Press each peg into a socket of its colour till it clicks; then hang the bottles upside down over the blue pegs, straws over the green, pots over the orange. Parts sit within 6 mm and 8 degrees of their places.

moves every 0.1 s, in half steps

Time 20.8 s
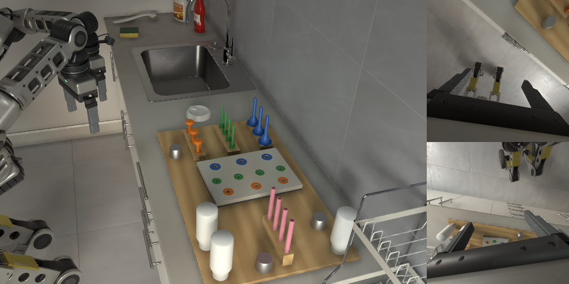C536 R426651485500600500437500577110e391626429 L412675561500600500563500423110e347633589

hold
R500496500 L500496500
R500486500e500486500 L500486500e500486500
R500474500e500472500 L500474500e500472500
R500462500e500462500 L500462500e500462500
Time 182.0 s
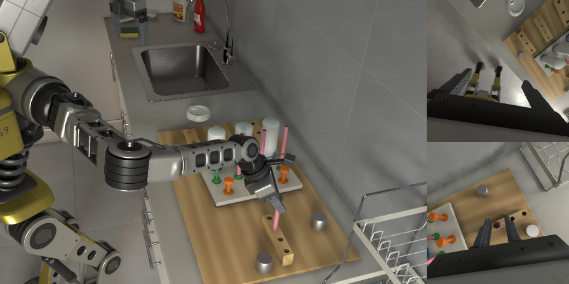C536 R550701466551586504507500400029e463637425 L441638579500600500577500436110e372597594

R497498499500500500482
hold
R500500500
R501500502500500500497
hold
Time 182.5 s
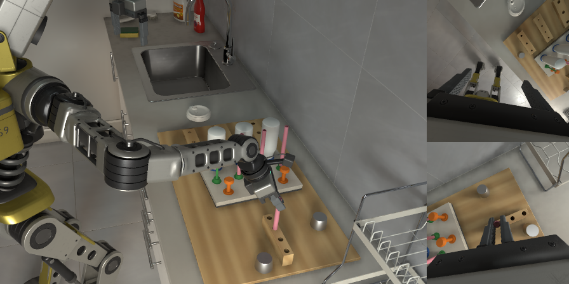C536 R550701466551586504507500400012e463637425 L441638579500600500577500436110e372597594

R500500500
hold
hold
R500484500
R500466500
R500442500
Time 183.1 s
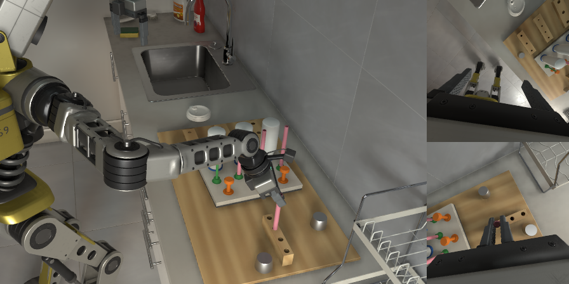C536 R550696466551586504507500400011e462637425 L441638579500600500577500436110e372597594

R497428503
R482426524e493502494
R464434547500496500500e497502497
R450450569500490500500e499504498
R441464578500486500500
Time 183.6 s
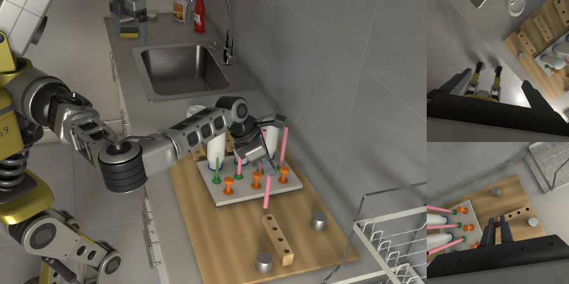C536 R541679477551586506512500401011e461637424 L441638579500600500577500436110e372597594

R439472583500486500500
R438476586500486500500
R436478587500486500500
R436478585501486502500
R437478584501486502500
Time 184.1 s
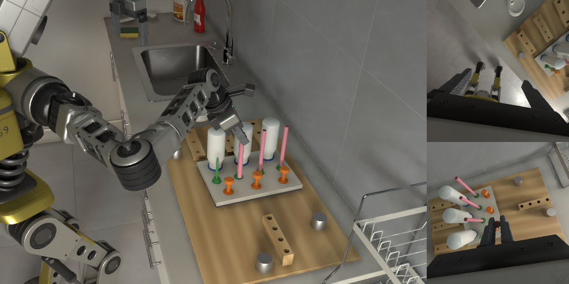C536 R525672500550586513525500403011e467639428 L441638579500600500577500436110e372596594

R439478583500486500500
R445482576500488500500
R453488566501488502500
R464500550501490502500
R474508534500494500500
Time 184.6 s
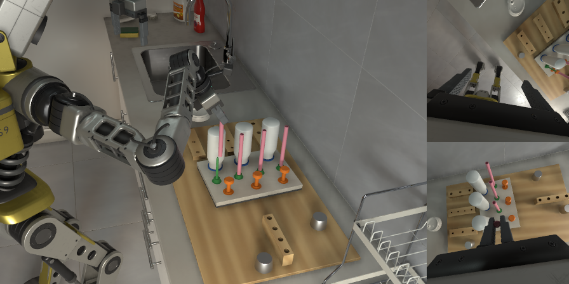C536 R512670518548586518535500406011e478644439 L441638579500600500577500436110e372596594

R486510517
R496506506
R500504500
hold
hold
hold
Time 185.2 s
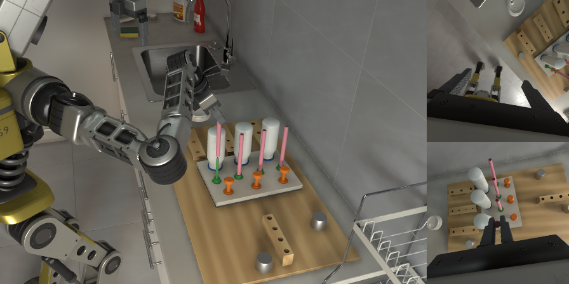C536 R511671519548586518535500406011e479645440 L441638579500600500577500436110e372596594

R500512500
R500526500
R500542500
R500556500
R500568500
